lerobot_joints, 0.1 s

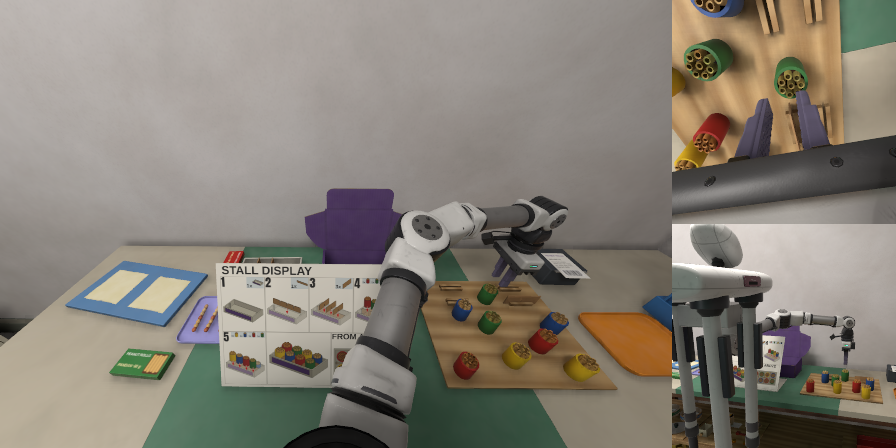R joints 18 102 104 59 73 85 16, 695 -476 974, 0 1 -100, 100 0 0, 25. Torso joints 674. Base. Camera 258 0 1482, 81 0 -58, 0 -100 0
{"j1.pos": 18.0, "j2.pos": 101.9, "j3.pos": 103.8, "j4.pos": 58.6, "j5.pos": 72.6, "j6.pos": 85.4, "j7.pos": 15.6, "grip.pos": 23, "t1.pos": 674.0, "forward.pos": 0.0, "left.pos": 0.0, "turn_left.pos": 0.0}

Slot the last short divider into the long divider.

{"j1.pos": 18.0, "j2.pos": 101.9, "j3.pos": 103.8, "j4.pos": 58.5, "j5.pos": 72.6, "j6.pos": 85.4, "j7.pos": 15.7, "grip.pos": 23, "t1.pos": 674.0, "forward.pos": -0.2, "left.pos": -35.0, "turn_left.pos": 0.0}
